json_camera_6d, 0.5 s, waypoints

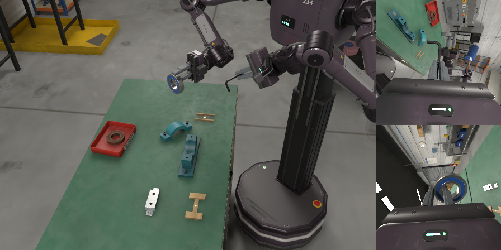R -44 -177 1301, -76 45 -47, 5 75 66, 22. L 169 -162 1146, -57 9 81, -43 -88 -20, 6. Base. Camera 1076, -4 -75 -66
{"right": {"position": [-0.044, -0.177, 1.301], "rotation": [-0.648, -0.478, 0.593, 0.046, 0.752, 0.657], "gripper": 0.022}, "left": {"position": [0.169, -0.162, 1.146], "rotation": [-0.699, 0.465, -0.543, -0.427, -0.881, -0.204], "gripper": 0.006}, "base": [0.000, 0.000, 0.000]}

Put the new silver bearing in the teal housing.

{"right": {"position": [-0.044, -0.179, 1.301], "rotation": [-0.648, -0.484, 0.588, 0.045, 0.746, 0.664], "gripper": 0.000}, "left": {"position": [0.168, -0.164, 1.147], "rotation": [-0.700, 0.461, -0.545, -0.423, -0.883, -0.203], "gripper": 0.000}, "base": [0.006, 0.021, -0.035]}
